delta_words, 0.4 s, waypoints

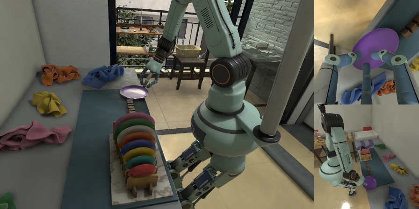R -23 486 974, -39 91 -16, -84 -42 -34, 24, tips 0 -21 146, 17 10 146, -17 10 146. Base. Camera 548, 5 53 85, 100 -9 0

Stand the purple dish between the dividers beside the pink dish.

R right 22 down 19 away 10 tipnear 3 ccw 1 tipleft 7 close 7t500501501i500500501m500501501 B500500500
